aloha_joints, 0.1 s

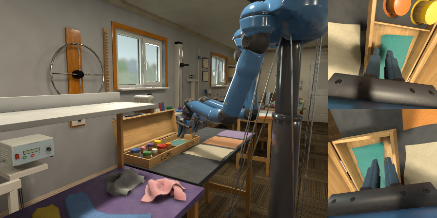R joints 21 -15 122 0 -89 -90, 385 -333 102, 29 -11 -95, -89 34 -31, 15. L joints -47 17 86 -8 -87 -65, 459 -144 103, 29 -11 -95, 89 -34 31, 15. Torso joints 751. Base. Camera 236 1239 441, 23 -97 -12, -97 -23 -1
[-0.819, 0.300, 1.500, -0.140, -1.518, -1.127, 0.16, 0.369, -0.257, 2.134, 0.000, -1.561, -1.574, 0.16, 0.751, 0.000, 0.000, 0.000]

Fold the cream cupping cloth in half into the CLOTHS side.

[-0.823, 0.276, 1.536, -0.131, -1.541, -1.123, 0.46, 0.364, -0.277, 2.156, -0.001, -1.580, -1.570, 0.46, 0.751, 0.000, 0.000, 0.000]
